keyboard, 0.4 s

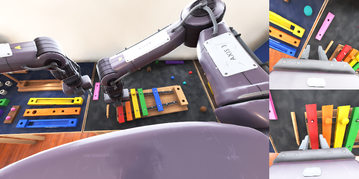R -82 555 220, 0 100 0, 98 0 17, 37. L -253 502 251, 0 100 0, 91 0 41, 30. Base. Camera 1364, 0 87 49, 100 0 0

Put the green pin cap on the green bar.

R> r13 w1 e1 x4
